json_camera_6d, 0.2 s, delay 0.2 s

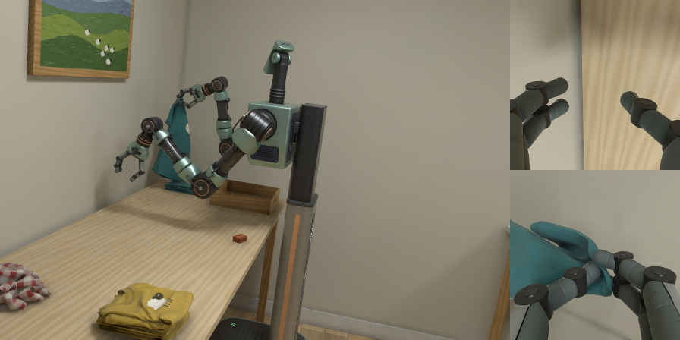R -376 -345 2404, -88 30 38, -34 -94 -4, 0, tips 0 -3 142, 12 7 146, -12 6 145. L -529 15 1961, -52 81 27, 82 56 -11, 51, tips 0 34 146, 12 -34 147, -12 -34 147. Base. Camera 646, 12 -97 -19
{"right": {"position": [-0.376, -0.345, 2.404], "rotation": [-0.340, 0.169, -0.925, -0.343, -0.938, -0.045], "gripper": 0.000, "thumb": [0.000, -0.003, 0.142], "index": [0.012, 0.007, 0.146], "middle": [-0.012, 0.006, 0.145]}, "left": {"position": [-0.529, 0.015, 1.961], "rotation": [0.234, -0.163, 0.958, 0.823, 0.558, -0.106], "gripper": 0.051, "thumb": [0.000, 0.034, 0.146], "index": [0.012, -0.034, 0.147], "middle": [-0.012, -0.034, 0.147]}, "base": [0.000, 0.000, 0.000]}

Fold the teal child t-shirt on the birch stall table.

{"right": {"position": [-0.368, -0.414, 2.390], "rotation": [-0.363, 0.153, -0.919, -0.198, -0.977, -0.085], "gripper": 0.000, "thumb": [0.000, 0.015, 0.131], "index": [0.012, -0.010, 0.137], "middle": [-0.012, -0.010, 0.136]}, "left": {"position": [-0.529, 0.014, 1.961], "rotation": [0.235, -0.164, 0.958, 0.823, 0.558, -0.106], "gripper": 0.050, "thumb": [0.000, 0.035, 0.146], "index": [0.012, -0.034, 0.147], "middle": [-0.012, -0.034, 0.147]}, "base": [0.000, 0.000, 0.000]}
